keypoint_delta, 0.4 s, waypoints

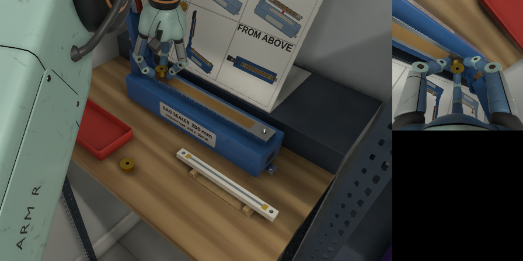R -57 418 615, -7 100 5, -82 -8 57, 29, tips 0 -23 146, 19 11 146, -21 11 147. Base. Camera 517, 3 70 72, 100 -4 0

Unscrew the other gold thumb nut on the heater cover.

R500499500463499474536501525t500499501i501501501m500501500 B500500500
